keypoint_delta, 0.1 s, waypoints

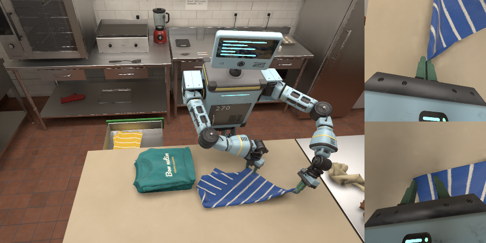R 473 1165 860, 1 100 -1, 68 -1 -73, 43. L 688 1118 682, -41 87 -28, -9 26 96, 2. Base. Camera 2004, 2 67 75, 100 -3 0

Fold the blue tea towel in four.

R500506500 L499499500501502505502500497 B500501500
